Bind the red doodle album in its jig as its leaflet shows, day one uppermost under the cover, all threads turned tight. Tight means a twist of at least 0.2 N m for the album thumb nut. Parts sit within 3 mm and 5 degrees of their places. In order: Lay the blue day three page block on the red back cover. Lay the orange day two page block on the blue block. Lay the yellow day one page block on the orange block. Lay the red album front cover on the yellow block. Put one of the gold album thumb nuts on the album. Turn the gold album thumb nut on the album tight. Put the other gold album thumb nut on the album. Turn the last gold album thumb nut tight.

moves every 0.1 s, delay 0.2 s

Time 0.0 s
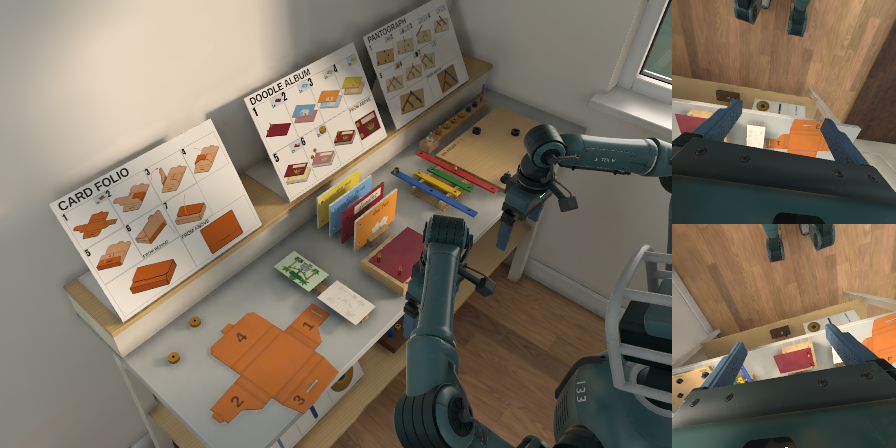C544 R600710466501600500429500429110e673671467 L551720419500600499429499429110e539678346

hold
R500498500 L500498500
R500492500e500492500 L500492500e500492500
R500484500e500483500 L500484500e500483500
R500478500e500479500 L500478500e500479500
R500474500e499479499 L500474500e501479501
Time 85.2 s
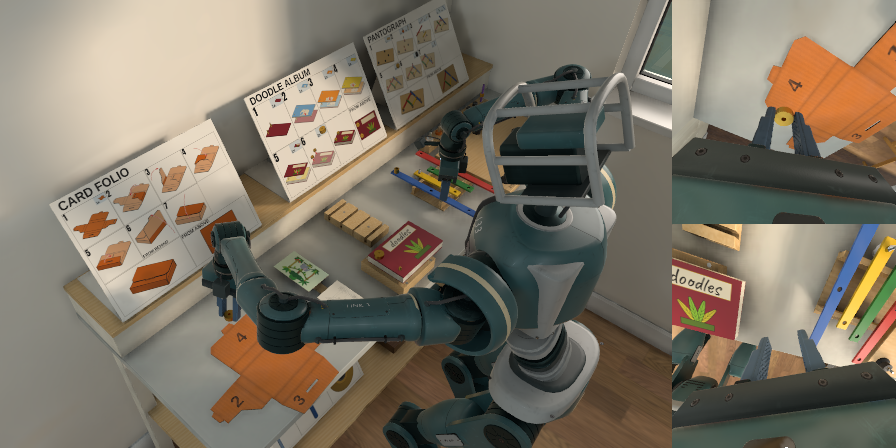C544 R580758552500600500520500598038e651686571 L450767456493598480595500468025e484698400

L554499523500468499500e499496515
L552498523500468499500e499498516
L553498524500468499500e500496516
L553498524501468499500
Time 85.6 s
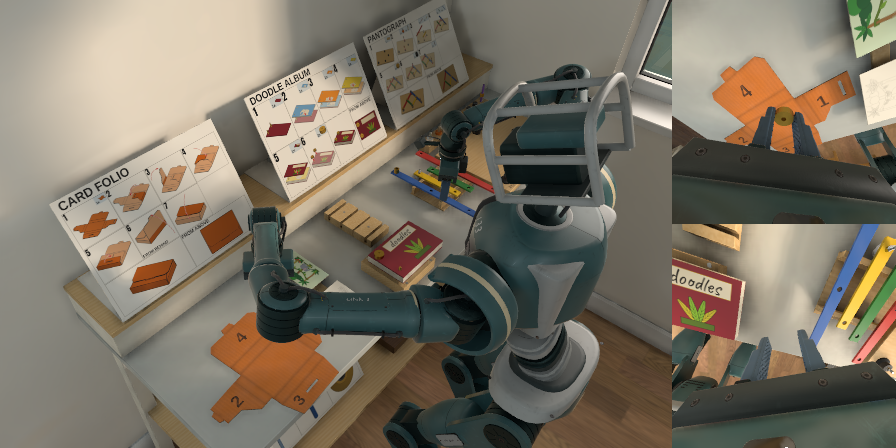C544 R580758552500600500520500598038e651686571 L473767466503598479599500516025e484696405

L553498523501468500500
L552498523500468499500
L552498523500468499500
L552498523500468499500
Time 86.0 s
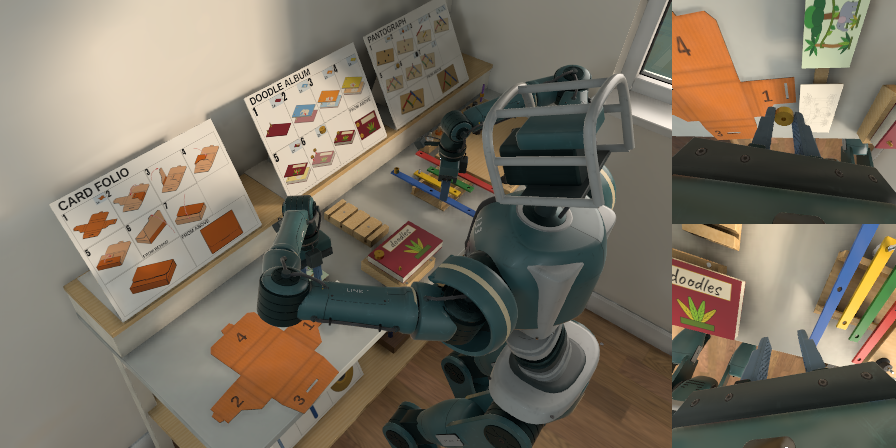C544 R580758552500600500520500598038e651686570 L496766476512598484580500560025e484695412

L552498523501469499500
L552498523501469500500
L552498523500469500500e507491530
L551497523500468499500e510489533
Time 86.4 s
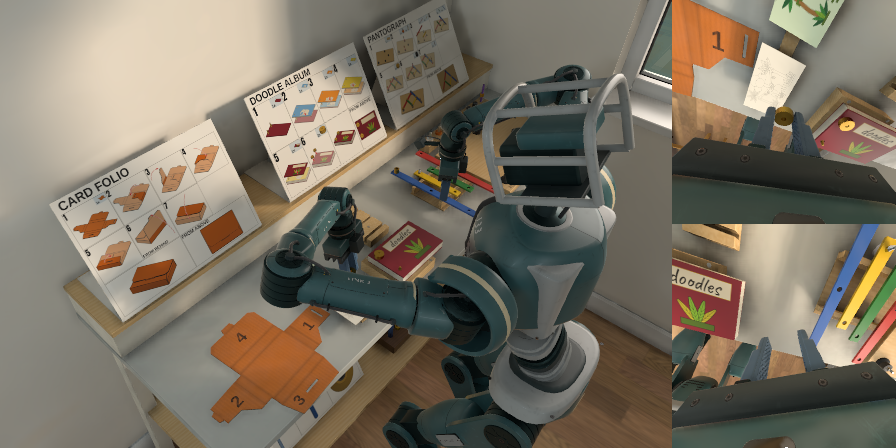C544 R580758552500600500520500598038e651686570 L519765487519598491544500590025e485694422

L548499522500470499500e511491532
L537507516500477499500e510497527
L523512510501486499500
L510509505501493500500
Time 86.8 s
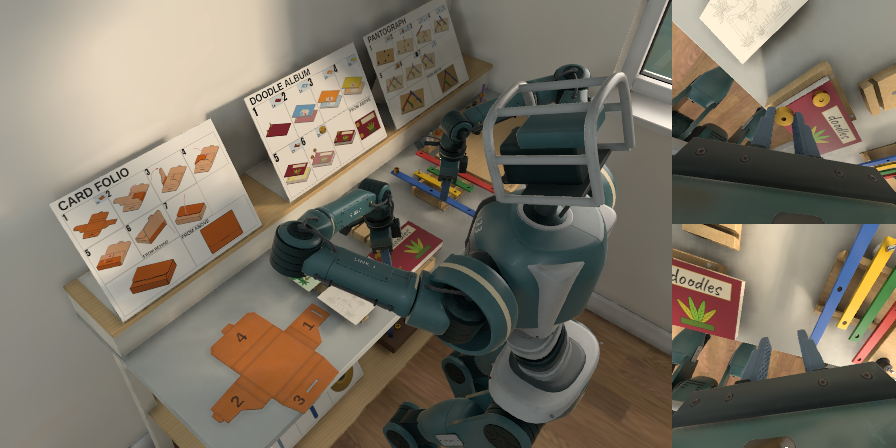C544 R580758552500600500520500598038e651686571 L541764496520598500499500600025e489690437

hold
hold
hold
L500500500
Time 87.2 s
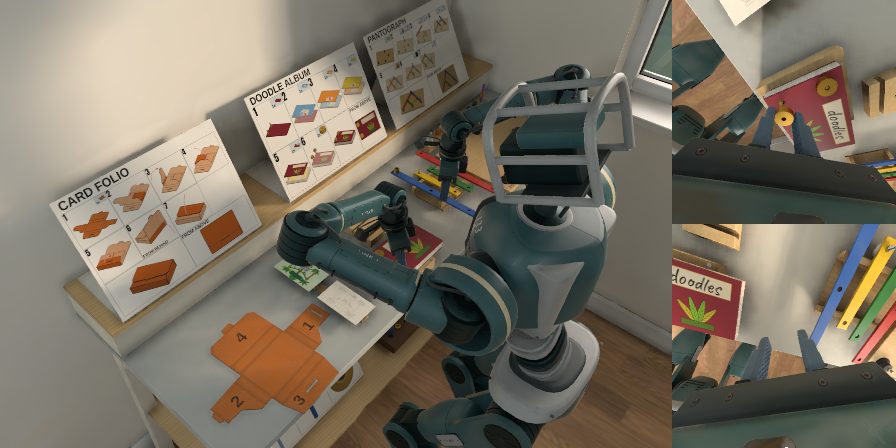C544 R580758552500600500520500598038e651686571 L548768499520598503485500599025e491690442

L500501500
L500505498499500499500
L501509496
L500510496499500500500
L500509498
L500508499
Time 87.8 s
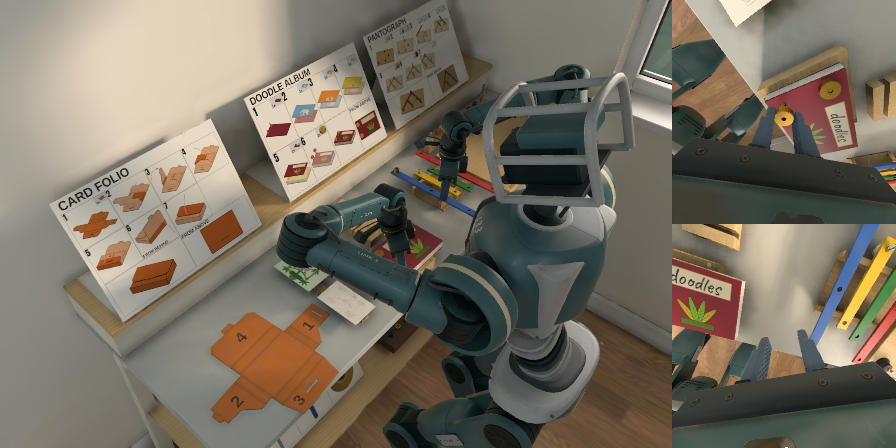C544 R580758552500600500520500598038e651686571 L548770498521598503485501599025e491692442

L500507500
L500505500
hold
hold
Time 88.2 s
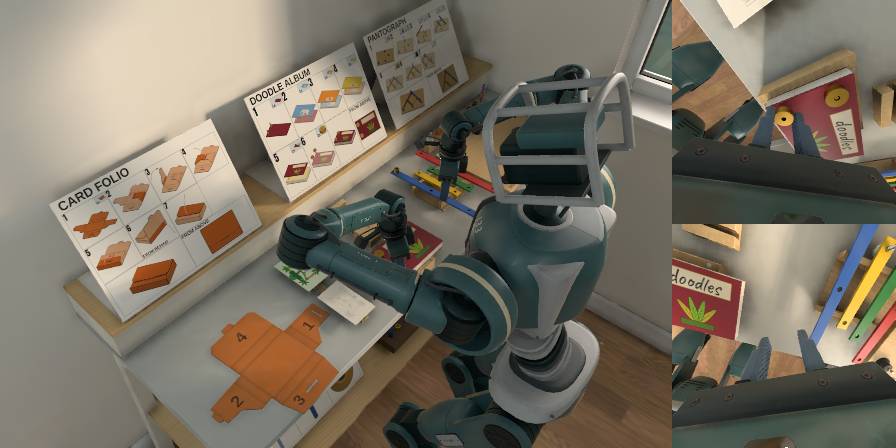C544 R580758552500600500520500598038e651686571 L548773498521598502485501599025e491694443

L500502500500513500500
L500502500500527500500
L500502500500535500500
L500502500500539500500
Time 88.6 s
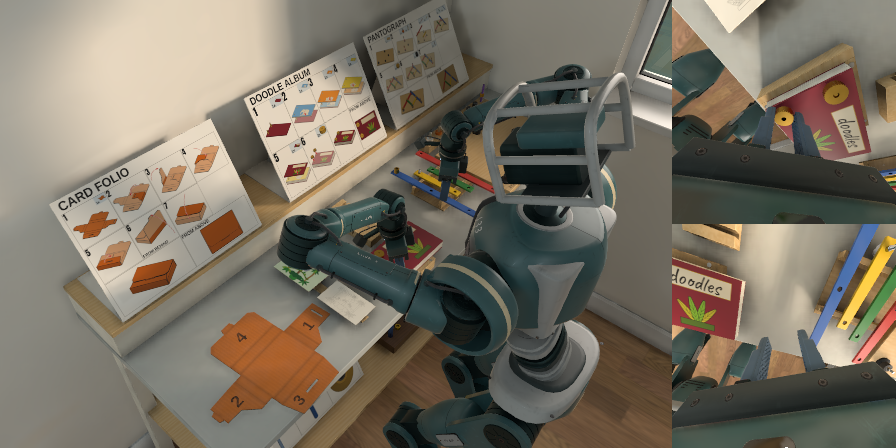C544 R580758552500600500520500598038e651686571 L548773498521598499499501600025e491694443

L500501500500537500500
L500501500500532500500
L500501500500519500500
hold
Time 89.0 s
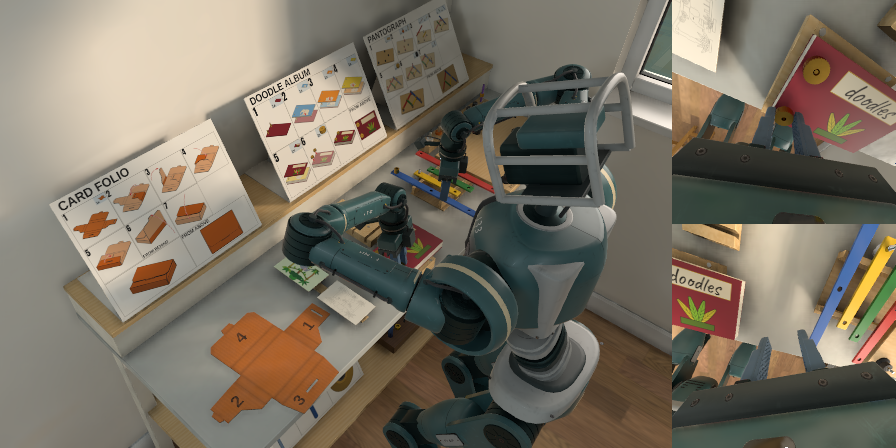C544 R580758552500600500520500598038e651686571 L548773498518598488551501586025e493697448

hold
L500501500500500500510
L500501500500500500508
hold
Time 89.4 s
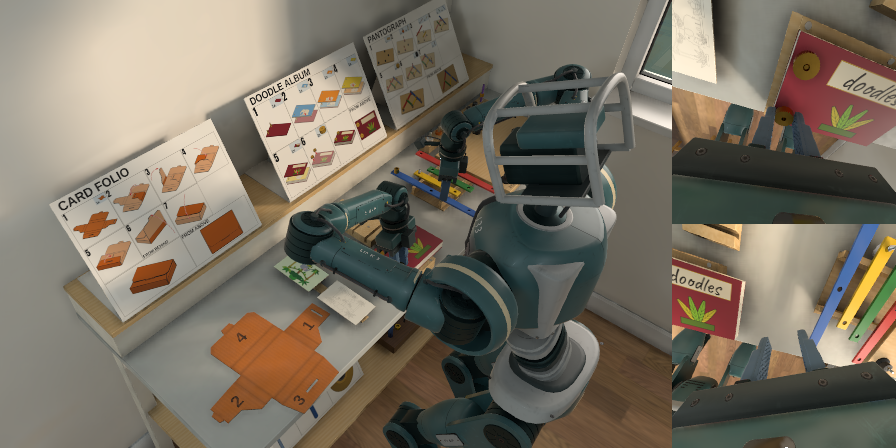C544 R580758552500600500520500598038e651686571 L548773497517598486559501580025e493697449

hold
L500500500501498500500
L500501500503486505500
L500502500505473510500
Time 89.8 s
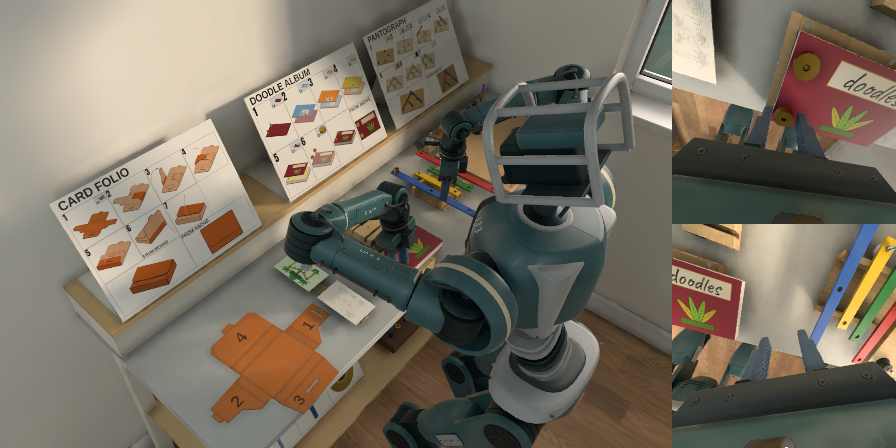C544 R580758552500600500520500598038e651686571 L548774498517598486559501581033e493697449

L500501501505467512500
L500501501504466512500e510481510
L500501500501466508500
L500500500500468503467
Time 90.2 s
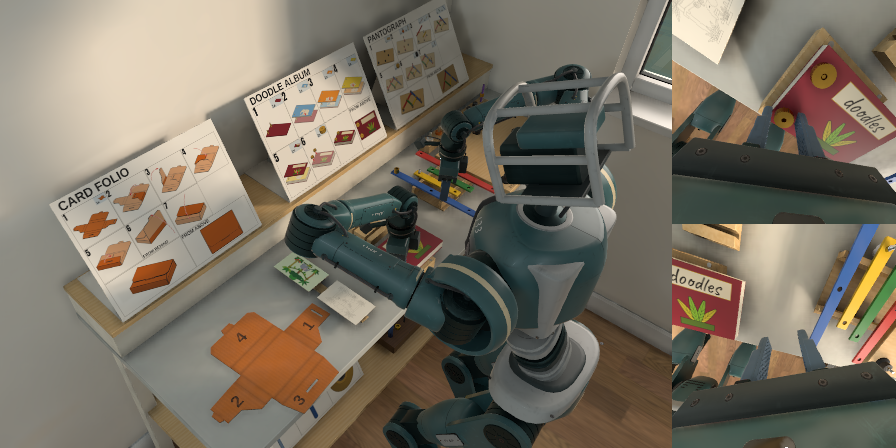C544 R580758552500600500520500598038e651686571 L548774498505600497523501597033e494693449

L499500500500480501500
hold
hold
hold
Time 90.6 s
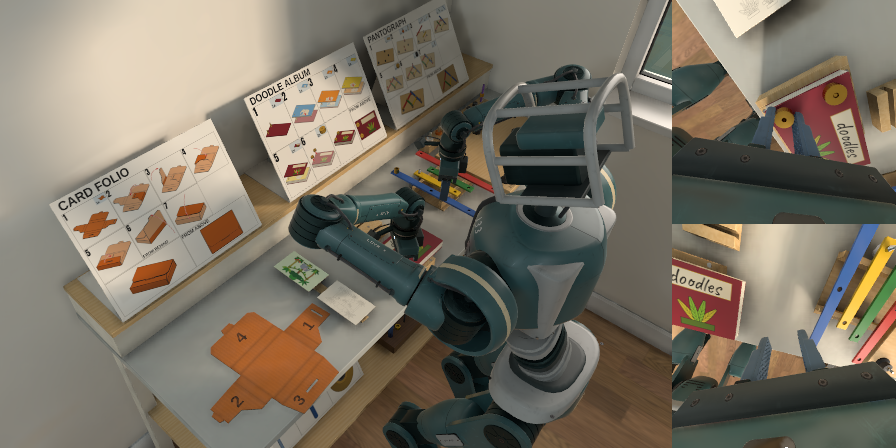C544 R580758552500600500520500598038e651686570 L548775498500600499486501599025e497689452

hold
L500500500500523500500
L500500499500546500500
L500500499500554500500
L500500500500555500500
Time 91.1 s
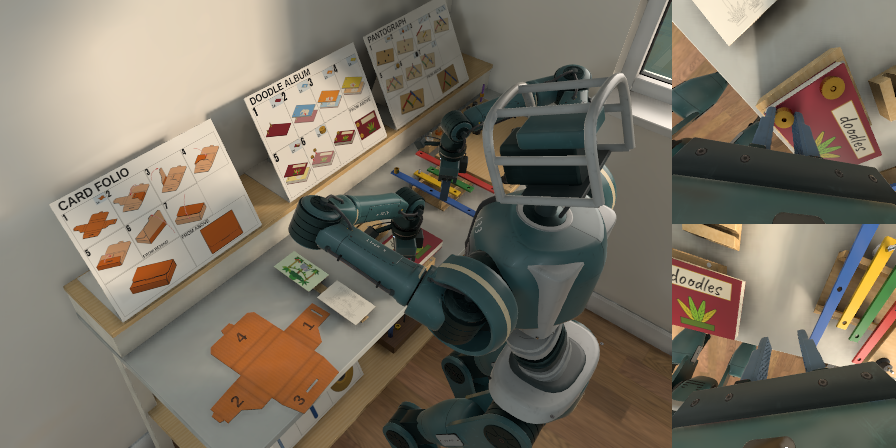C544 R580758552500600500520500598038e651686570 L548775498500600499510501600024e496690452

L500500500500555499500e500500500
L500500500500555499500
L500500500500555500500
L500501500500555500500
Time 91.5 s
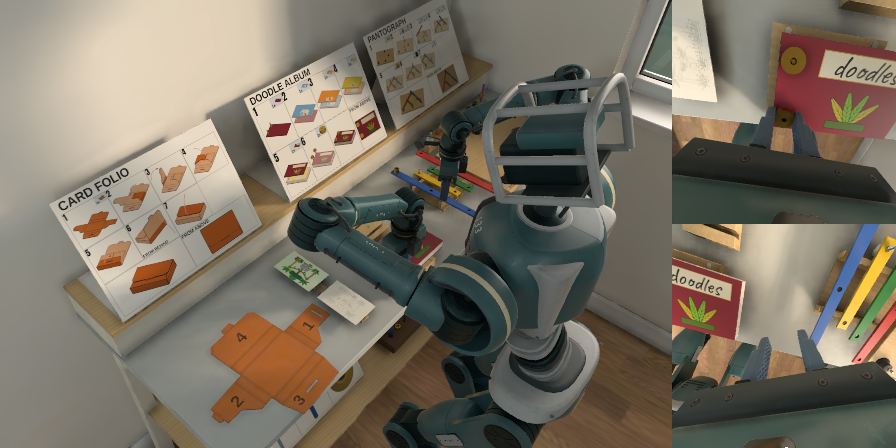C544 R580758552500600500520500598038e651686570 L548775497500600499580501560024e496691451

L500501500500555499500
L500501500500554499500
L500501500500554499500e499500499
L500501500500555499500
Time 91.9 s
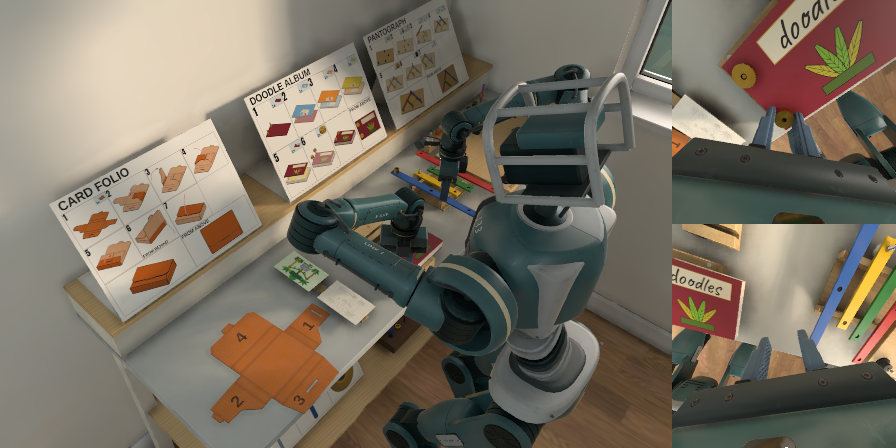C544 R580758552500600500520500598038e651686571 L547775497500600499598500481024e495692451

L500501500500556499500
L500501500500555499500
L500501500500554499500
L500501500500554499500
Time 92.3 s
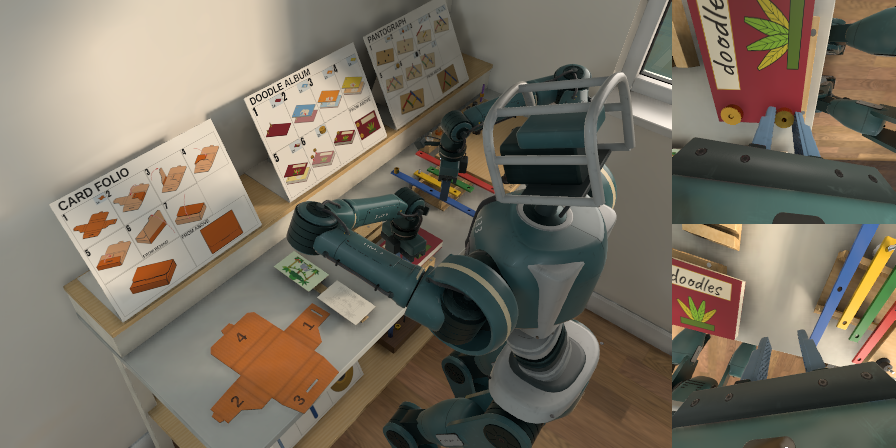C544 R580758552500600500520500598038e651686571 L547775498500600499552499415024e495693451

L500501500500555499500e500501500
L500501500500555500500
L500501500500555500500
L500501500500555500500
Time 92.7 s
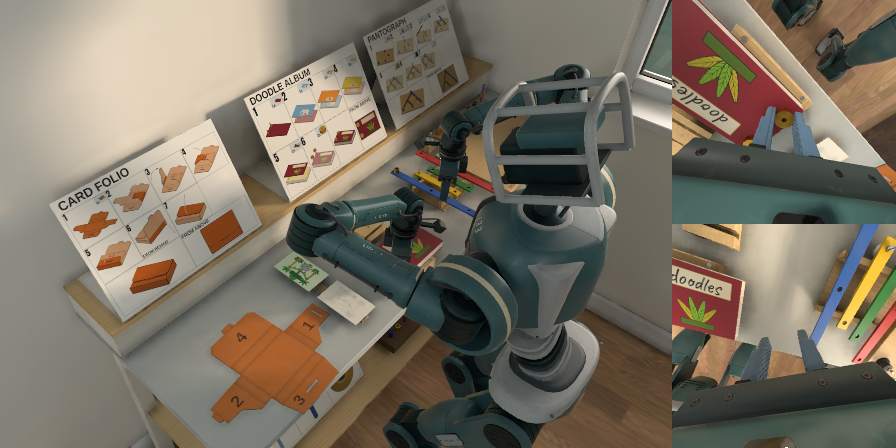C544 R580758552500600500520500598038e651685571 L547775498500600499473499404024e495694451

L500501500500555500500
L500501500500555500500e500500500
L500501499500554500500
L500501499500555500500
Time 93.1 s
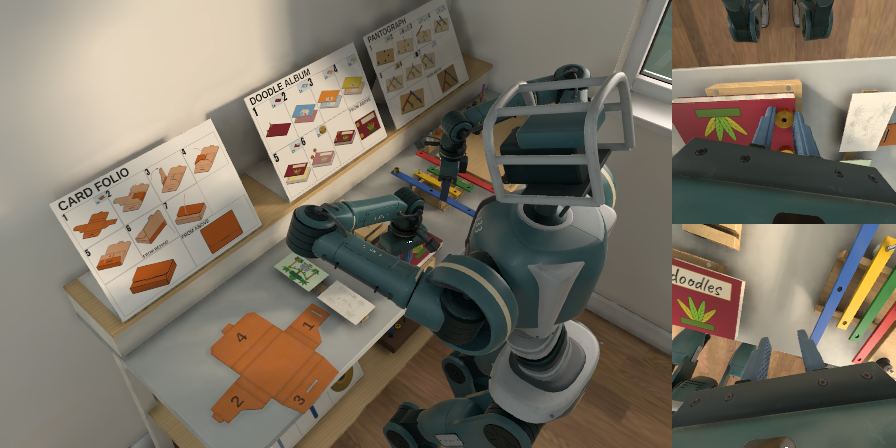C544 R580758552500600500520500598038e651685571 L547775498500600499410500456024e495695451

L500501499500555499500
L500501499500551499500
L500501499500532500500
L500501499499512500500
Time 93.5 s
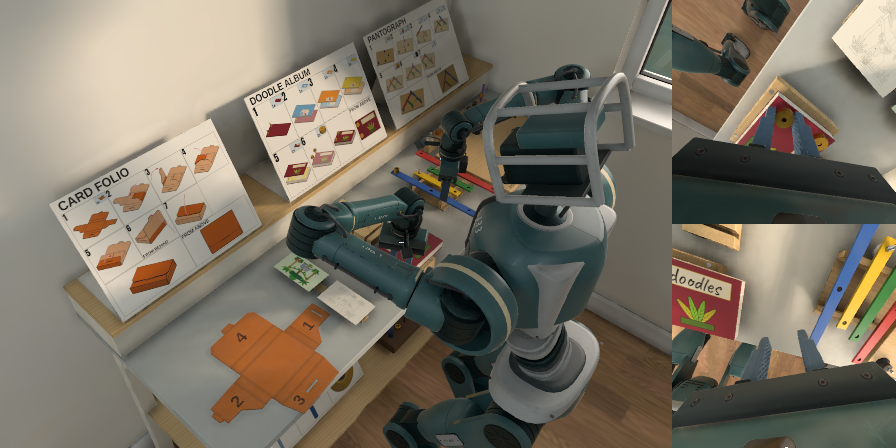C544 R580758552500600500520500598038e651686571 L548775498500600499406501535024e494695451

hold
hold
L500501499500499500510
L500501499500499500509
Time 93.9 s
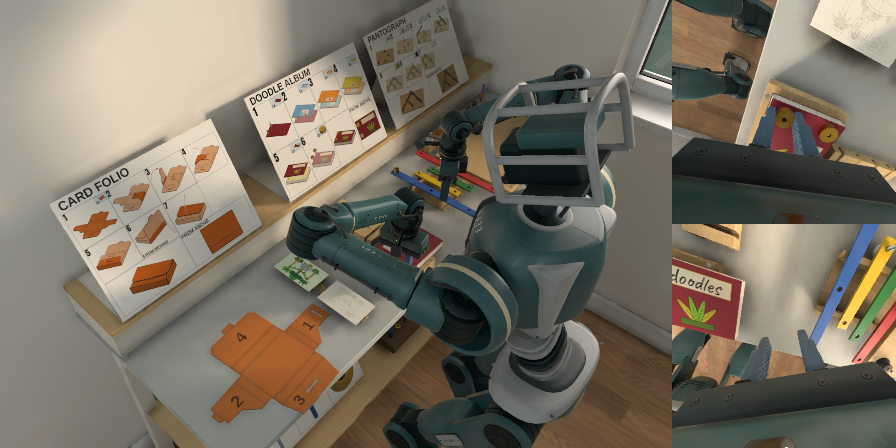C544 R580758552500600500520500598038e651686571 L548775498500600499415501553024e494696451

L500500500
hold
L500500501500496500509
L500500500500477500500e501497501
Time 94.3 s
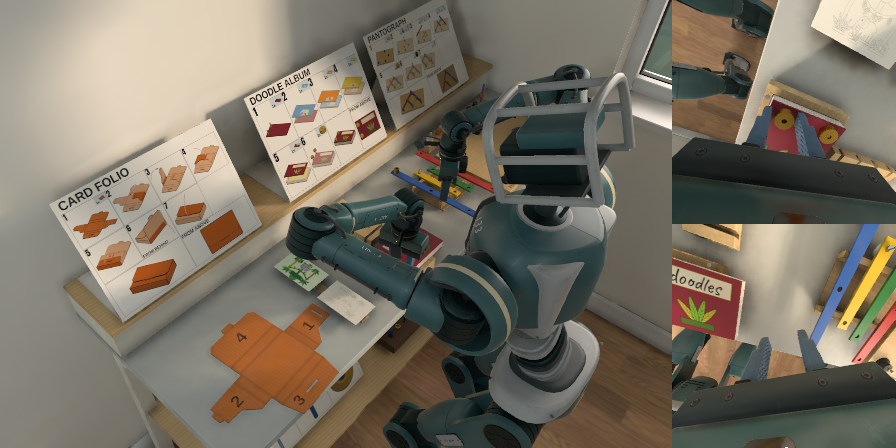C544 R580758552500600500520500598038e651686571 L548775498500600499415501552033e494696450

L500500500500457500500
L500499500500448500500
L500500500500446500500e501496500
L500500500500446500500
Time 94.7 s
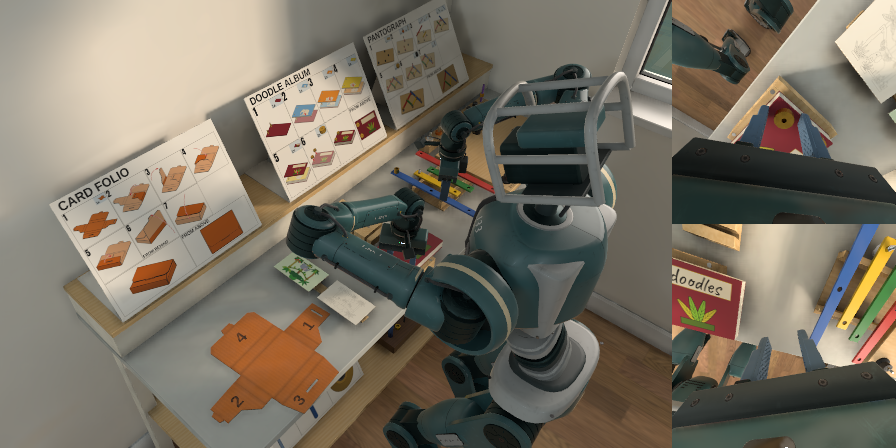C544 R580758552500600500520500598038e651685571 L548775498500600499401500511042e495695451

L500500500499446500500
L500499500499446500500
L500500499500446500500
L500500499500446501500
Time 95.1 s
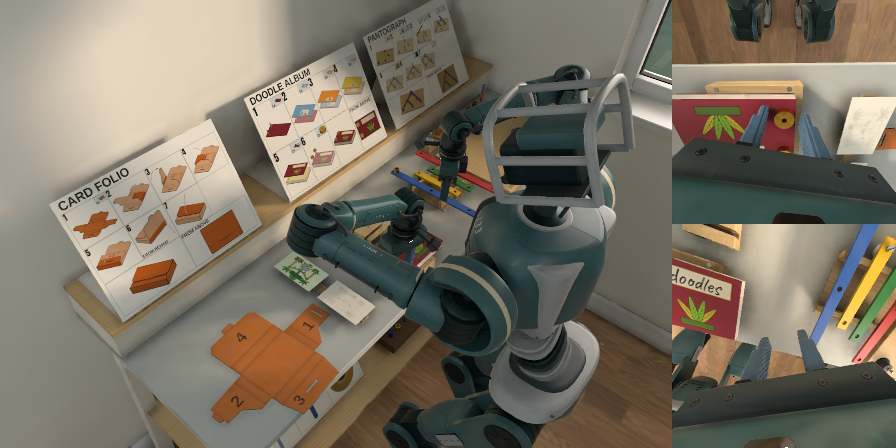C544 R580758552500600500520500598038e651686570 L548775498501600498424499435042e495694451

L500500500500446501500e501495501
L500500501500446500500
L500500500500446500500
L500500500500445500500
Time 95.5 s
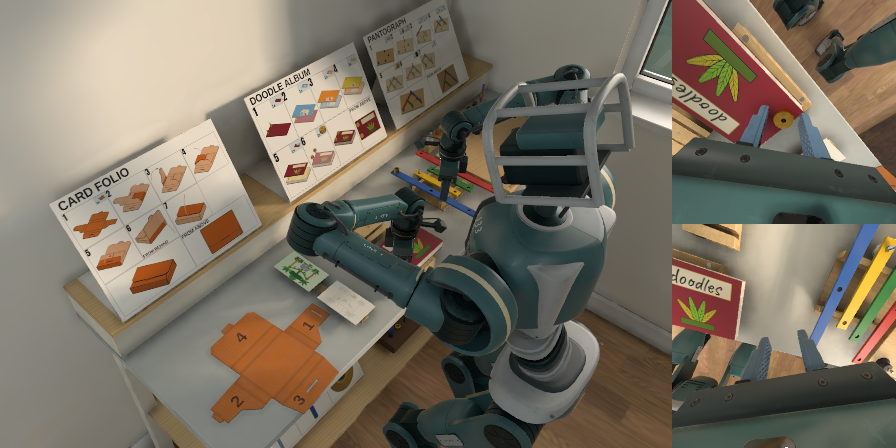C544 R580758552500600500520500598038e651686570 L548775498500600499496499400042e495693451

L500500500500445500500
L500500500500446500500e501495500
L500500500500446500500
L500499500500446501500
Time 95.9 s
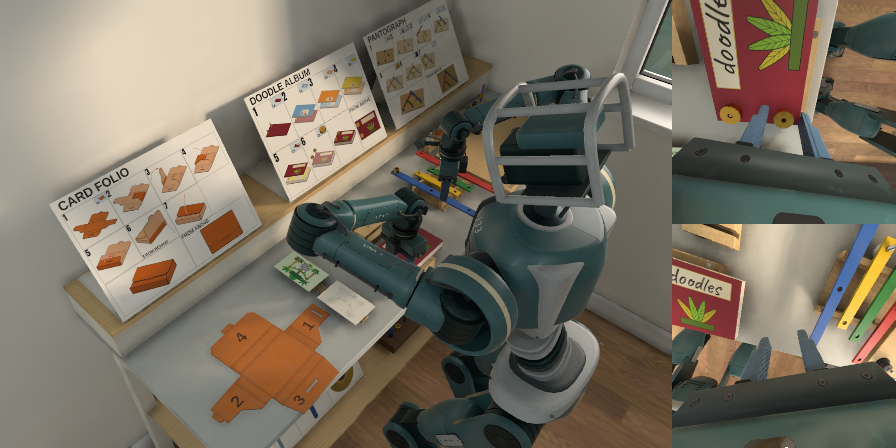C544 R580758552500600500520500598038e651686570 L548775498501600499571499429042e495694451

L500500500500445501500
L500500500500446500500
L500500500500446500500e500498500
L500500500500446500500
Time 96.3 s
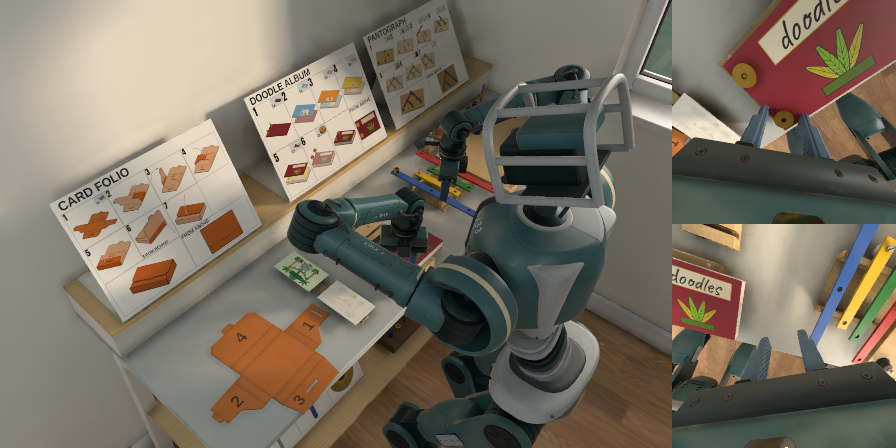C544 R580758552500600500520500598038e651686570 L548775498500600499600500504042e496692451

L500500500500445500500e502495501
L500500500499446500500
L500500500499450500460
L500500500500469500460
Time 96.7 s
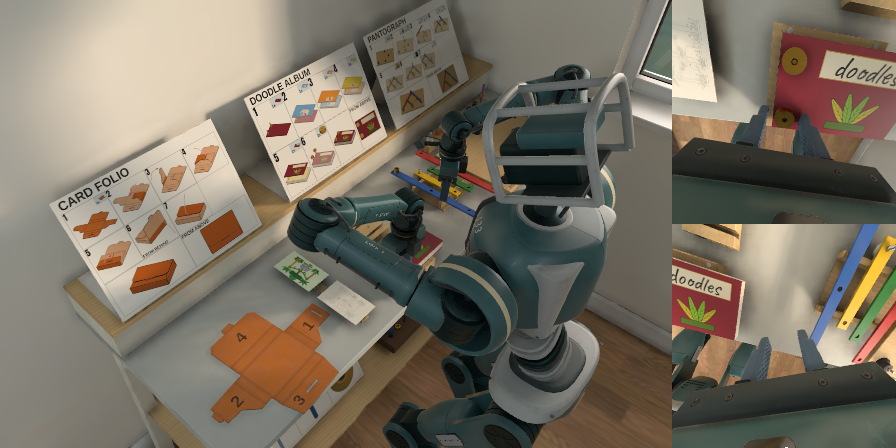C544 R580758552500600500520500598038e651686571 L548775497500600499565501576042e496691451

L500500500500489500460
hold
hold
L500500500500500500500
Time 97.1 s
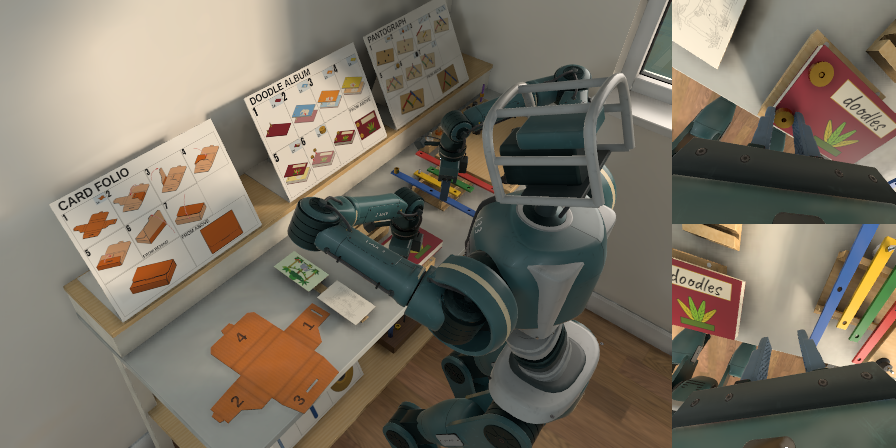C544 R580758552500600500520500598038e651686570 L548775498501600499532501595025e496690451

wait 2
L500500500500523500500
L500500500500547500500
L500500500500555500500e499502500
L500500500500555500500
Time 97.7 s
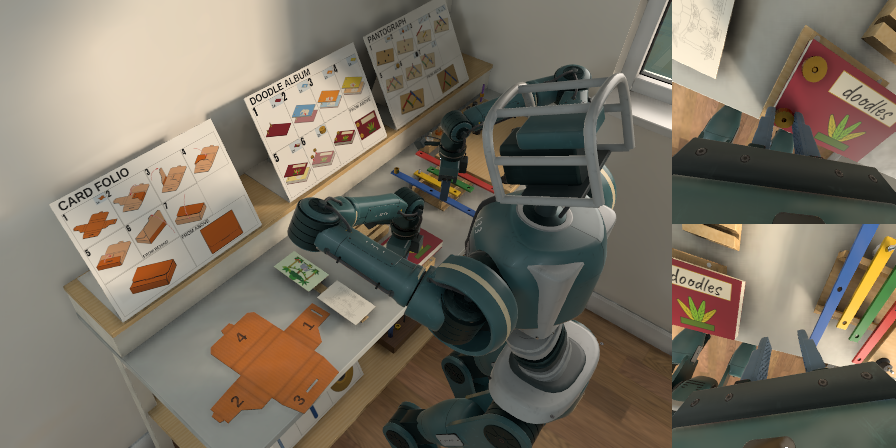C544 R580758552500600500520500598038e651686570 L548775498500600499554501584025e496691451

L500500500500555500500
L500500500500555499500e499501499
L500500500500555499500
L500500500501555500500
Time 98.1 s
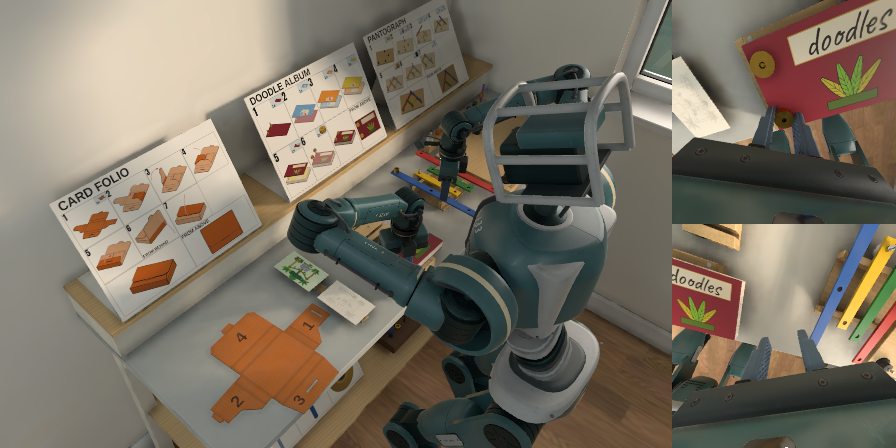C544 R580758552500600500520500598038e651686571 L548775498500600498599500517025e496692451

L500500500501556499500
L500501500500555499500
L500501500500555500500e500500500
L500501500500555500500
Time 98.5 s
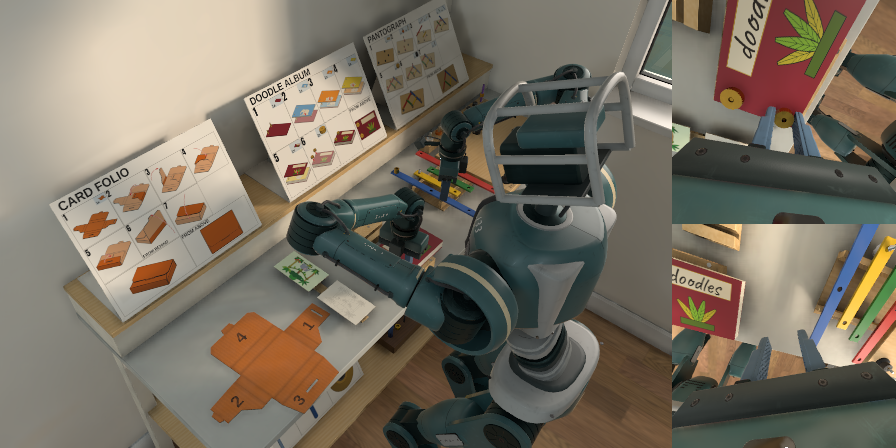C544 R580758552500600500520500598038e651685571 L548775498500600499578499438025e495693451

L500501500500555500500
L500501500500555499500
L500501500500555499500
L500501500500556500500e500499500
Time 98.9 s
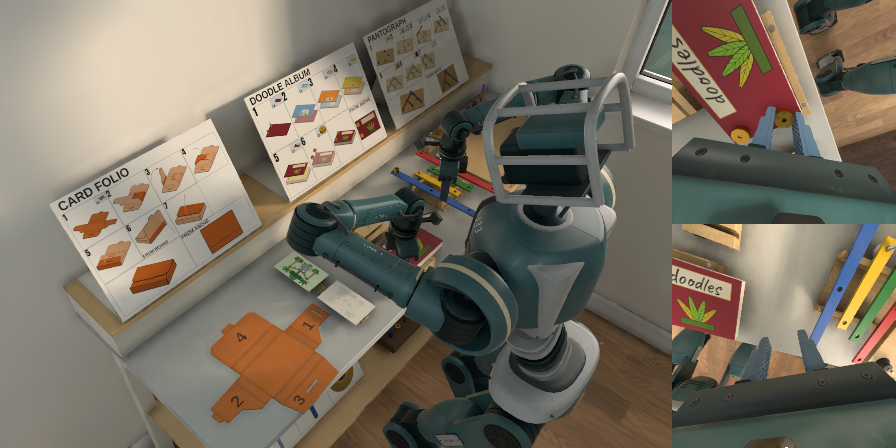C544 R580758552500600500520500598038e651686571 L548775498500600499507499400025e495693451

L500501499500555500500
L500501499500555500500
L500501499500555500500
L500501500500555500500
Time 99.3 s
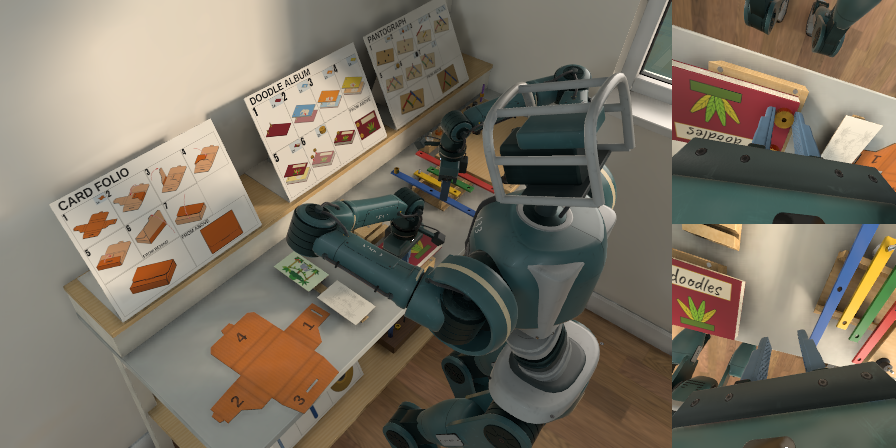C544 R580758552500600500520500598038e651686570 L548775498500600499430499428025e495694451

L500501500500555500500e500499500
L500501500500555499500
L500501499500555499500
L500501499500551500500
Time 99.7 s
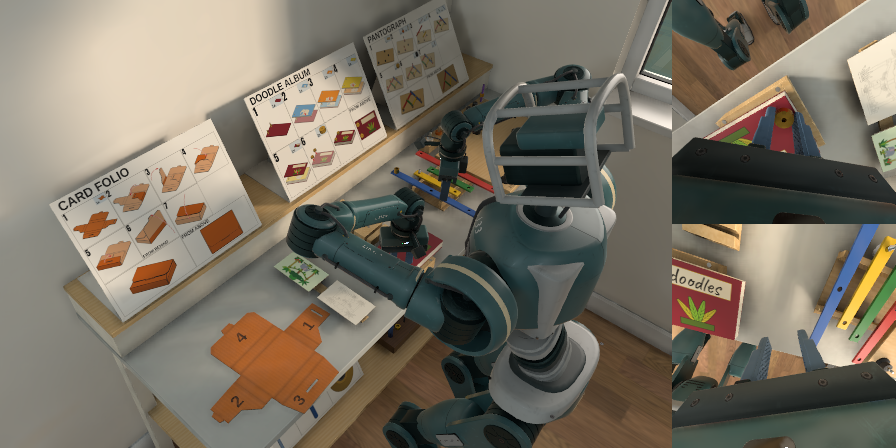C544 R580758552500600500520500598038e651686570 L548775498500600499400500504025e495694451

L500501499500532500500
L500501499500512500500
hold
hold
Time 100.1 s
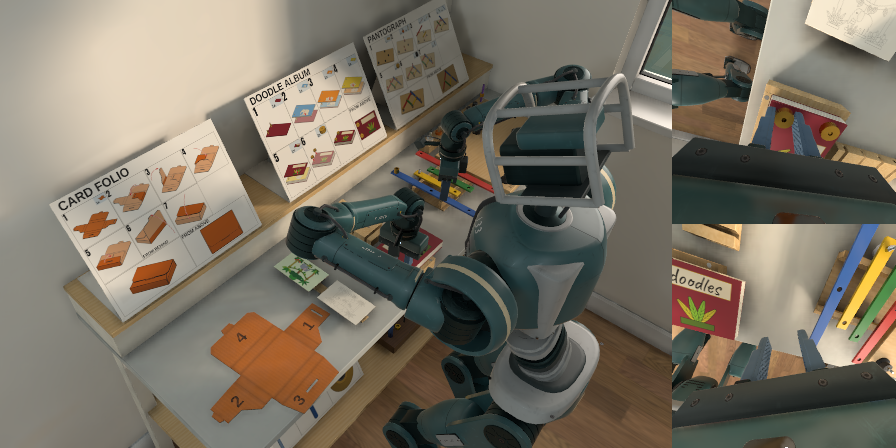C544 R580758552500600500520500598038e651686570 L548775498500600499419501559025e494695450

L500501500500499500510
L500501500500499500508
hold
hold
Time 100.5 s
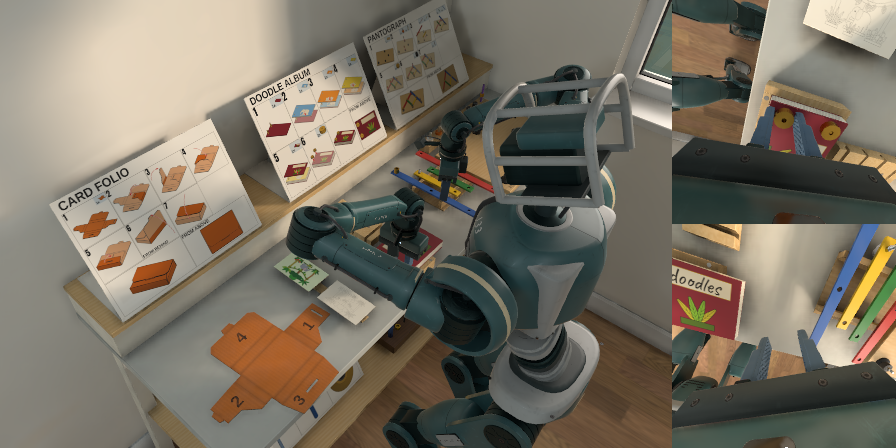C544 R580758552500600500520500598038e651686570 L548775498500600499420501560032e494695450

L500499500500496500509
L500499500500477500500
L500500500500456500500e501496501
L500500500500447500500
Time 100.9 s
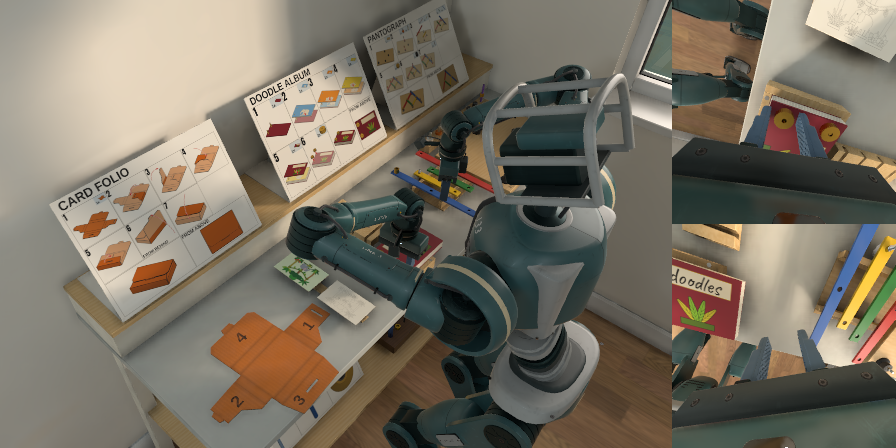C544 R580758552500600500520500598038e651686570 L548775498500600499416501554041e494695450

L500500500500445500500
L500500500499444500500
L500500500499445500500e501498501
L500500500500446500500
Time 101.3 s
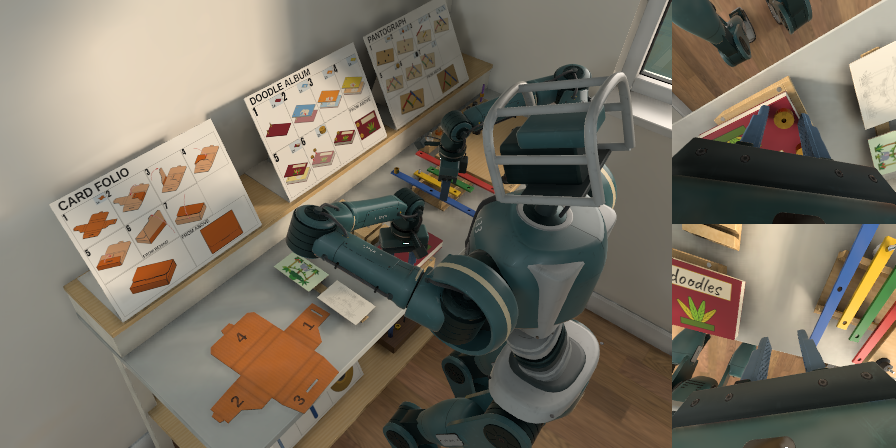C544 R580758552500600500520500598038e651686571 L548775498500600499403500477042e495695451

L500500500500445501500
L500500500500444501500
L500500500500445500500e501496500
L500500500500445500500
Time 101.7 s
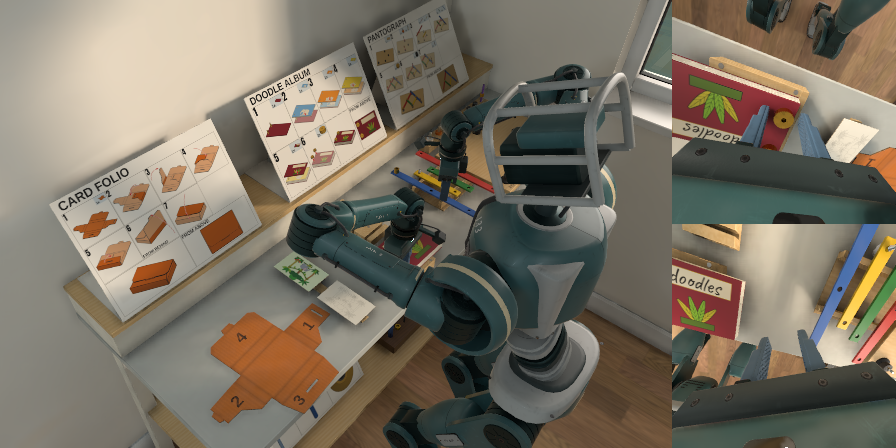C544 R580758552500600500520500598038e651686571 L548775498500600498451499413042e495694451

L500499500500445500500
L500499500500444500500
L500500500500445500500
L500500500500446500500
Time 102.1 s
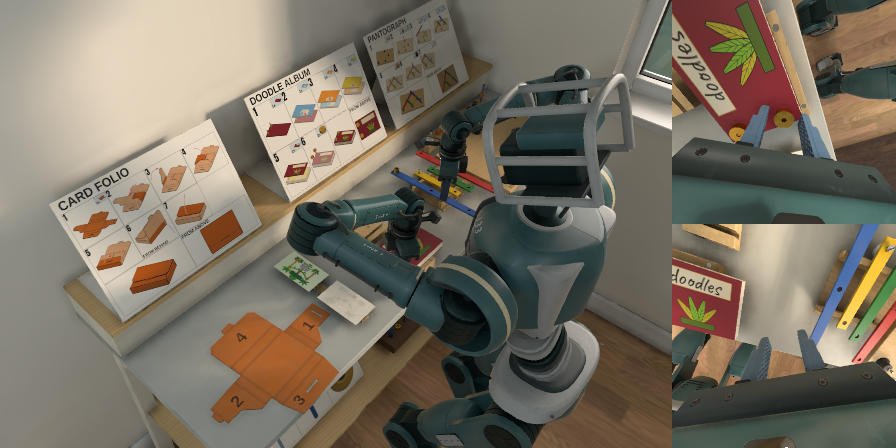C544 R580758552500600500520500598038e651686570 L548775498500600499533499406042e495693451

L500500500500445500500e501497501
L500500500500444501500
L500500500500445501500
L500500500500445500500e502497501
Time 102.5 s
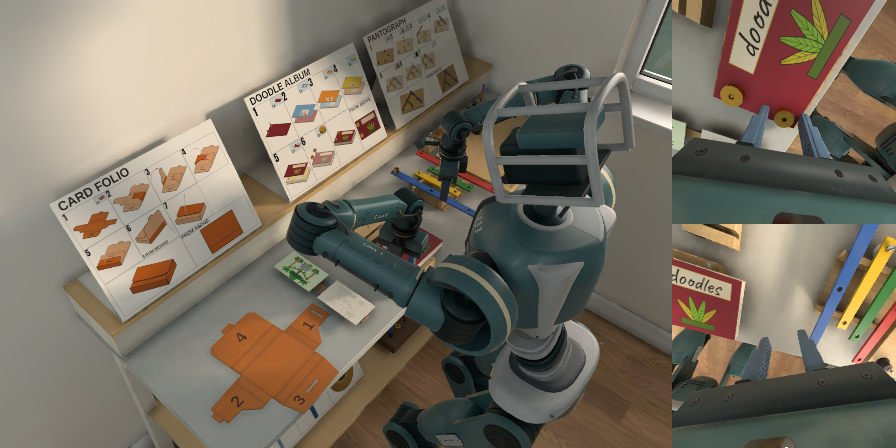C544 R580758552500600500520500598038e651686571 L547775498501600499592499461042e495693451

L500500500500445500500
L500500500499445500500
L500500500500445500500
L500500500500445500500e502496501
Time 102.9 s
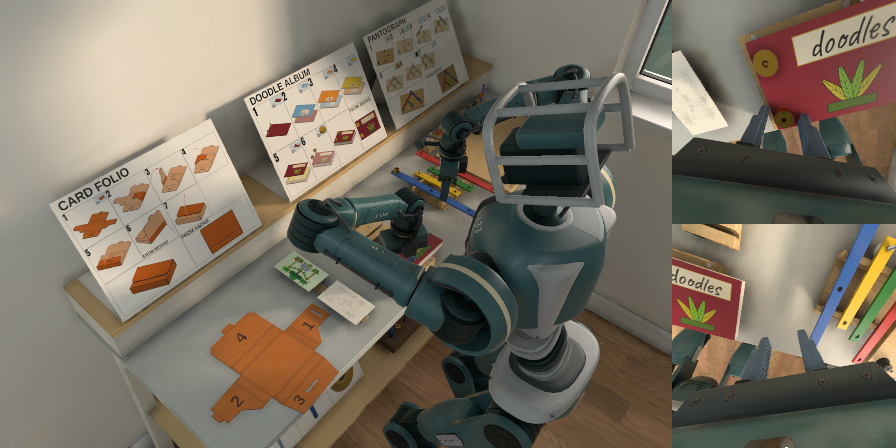C544 R580758552500600500520500598038e651686571 L548775498500600499591500542042e496691451

L500500500500448500460
L500500500500468500460
L500500499499489500463
L500500500
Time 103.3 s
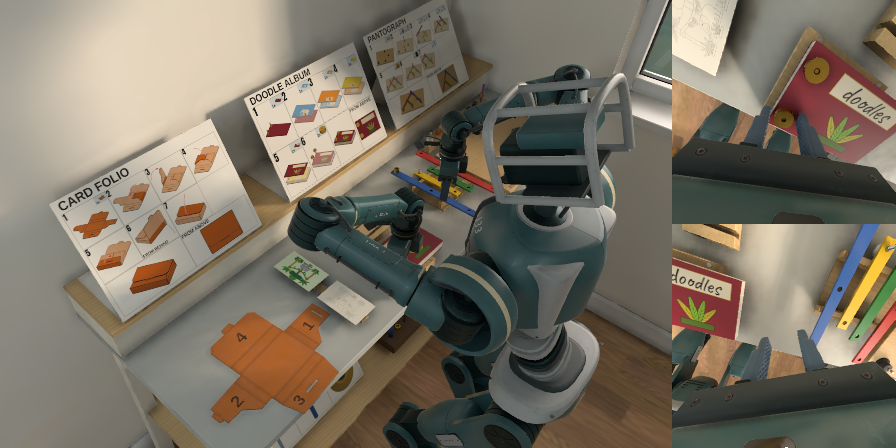C544 R580758552500600500520500598038e651686570 L548775498501600499536501593032e496690451

hold
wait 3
L500500500500523500500
L500500500500547500500
L500500500500555500500
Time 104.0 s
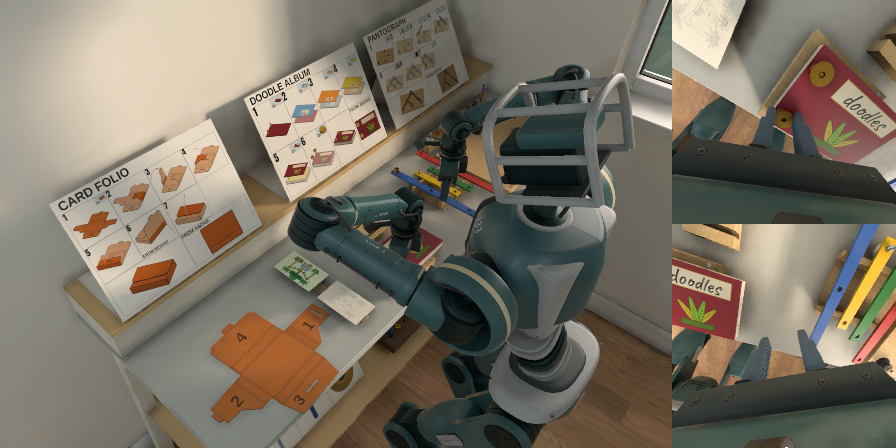C544 R580758552500600500520500598038e651686570 L548775498501600499532501595024e496690451

L500500500500554500500e500499500
L500500500501555500500
L500500500501556500500
L500500500500556499500
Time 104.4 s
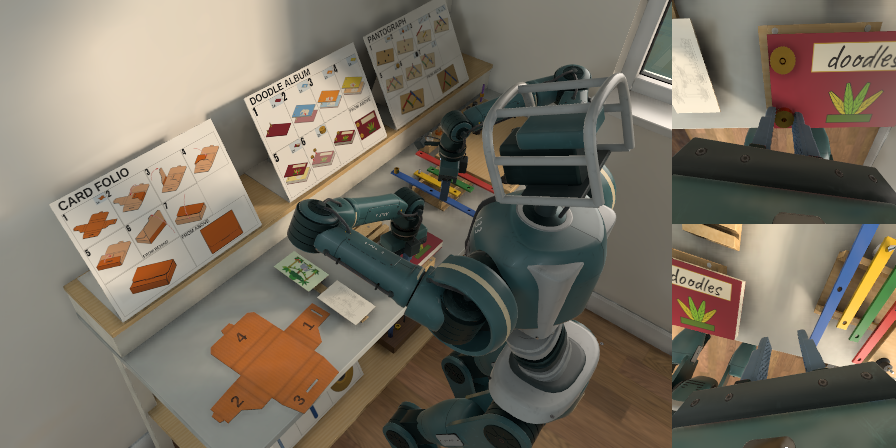C544 R580758552500600500520500598038e651686570 L548775498500600498588501547024e496691452

L500500500500555499500
L500500500500555499500e499501499
L500500500500554499500
L500500500500555499500
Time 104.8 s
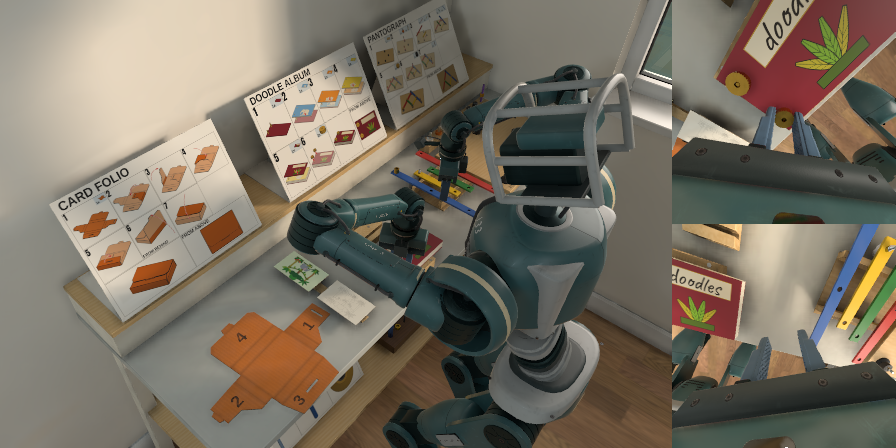C544 R580758552500600500520500598038e651686570 L548775498500600499594500465024e495693451

L500500500500555499500
L500500500500555499500e500500500
L500500500500555499500
L500500500500555500500
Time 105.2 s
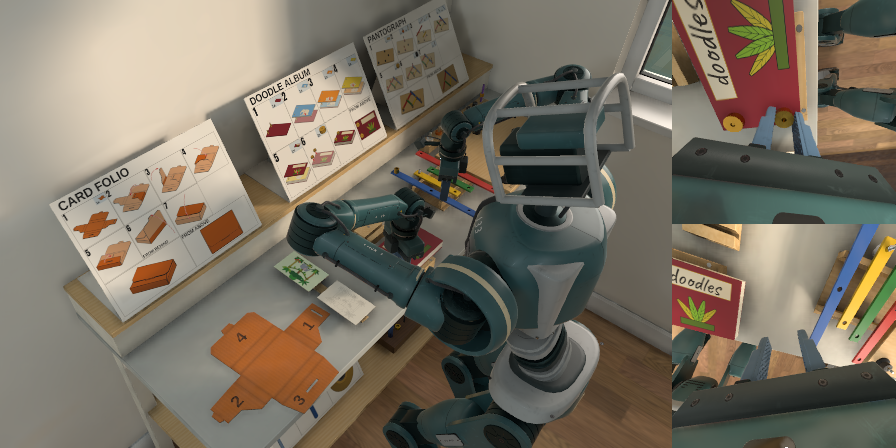C544 R580758552500600500520500598038e651686570 L547775498500600499537499407024e495694451

L500500500500555500500
L500501499500556500500
L500501499500555500500
L500501499500555499500e500499499
